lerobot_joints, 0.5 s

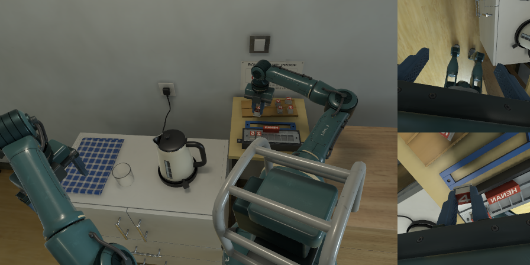R joints 48 110 -47 94 103 -91 75, 282 -603 110, 0 -1 -100, -100 -7 1, 22. L joints 140 2 -131 32 -35 115 -155, 506 126 400, 0 0 -100, 0 -100 0, 110. Torso joints 362. Base. Camera 36 242 934, 37 -56 -74, -88 -48 -8
{"right_j1.pos": 47.5, "right_j2.pos": 109.7, "right_j3.pos": -47.2, "right_j4.pos": 93.8, "right_j5.pos": 102.6, "right_j6.pos": -91.2, "right_j7.pos": 75.3, "right_grip.pos": 20, "left_j1.pos": 139.6, "left_j2.pos": 2.2, "left_j3.pos": -130.5, "left_j4.pos": 32.4, "left_j5.pos": -34.5, "left_j6.pos": 115.3, "left_j7.pos": -155.5, "left_grip.pos": 100, "t1.pos": 361.7, "forward.pos": 0.0, "left.pos": 0.0, "turn_left.pos": 0.0}

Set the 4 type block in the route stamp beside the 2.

{"right_j1.pos": 48.4, "right_j2.pos": 125.0, "right_j3.pos": -54.5, "right_j4.pos": 113.9, "right_j5.pos": 110.5, "right_j6.pos": -80.8, "right_j7.pos": 141.4, "right_grip.pos": 0, "left_j1.pos": 139.6, "left_j2.pos": 2.3, "left_j3.pos": -130.5, "left_j4.pos": 32.6, "left_j5.pos": -34.5, "left_j6.pos": 115.2, "left_j7.pos": -155.4, "left_grip.pos": 100, "t1.pos": 362.1, "forward.pos": 0.0, "left.pos": 0.1, "turn_left.pos": 0.0}
